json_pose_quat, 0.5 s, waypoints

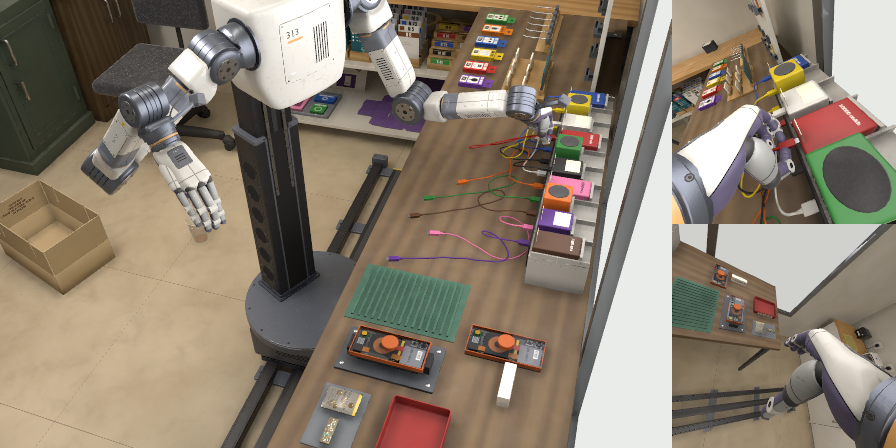R 359 -479 372, 0 0 -100, 100 0 0, 96, tips 15 -12 123, 21 106 124, 4 106 125, -13 107 122, -28 104 102. L 509 511 95, 27 19 -94, 47 -88 -5, 2, tips 18 -34 106, 18 -58 108, 6 -45 63, -10 -43 56, -22 -41 51. Base. Camera 1350 -943 1237, -58 47 -66, 67 74 -6
{"right": {"position": [0.359, -0.479, 0.372], "rotation": [0.000, 0.707, 0.707, 0.001], "gripper": 0.096, "thumb": [0.015, -0.012, 0.123], "index": [0.021, 0.106, 0.124], "middle": [0.004, 0.106, 0.125], "ring": [-0.013, 0.107, 0.122], "little": [-0.028, 0.104, 0.102]}, "left": {"position": [0.509, 0.511, 0.095], "rotation": [0.062, -0.957, -0.234, -0.156], "gripper": 0.002, "thumb": [0.018, -0.034, 0.106], "index": [0.018, -0.058, 0.108], "middle": [0.006, -0.045, 0.063], "ring": [-0.010, -0.043, 0.056], "little": [-0.022, -0.041, 0.051]}, "base": [0.000, 0.000, 0.000]}

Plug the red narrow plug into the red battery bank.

{"right": {"position": [0.360, -0.479, 0.372]}, "left": {"position": [0.512, 0.513, 0.095], "gripper": 0.000, "thumb": [0.018, -0.043, 0.102], "index": [0.020, -0.048, 0.103], "ring": [-0.010, -0.043, 0.057], "little": [-0.021, -0.041, 0.051]}}
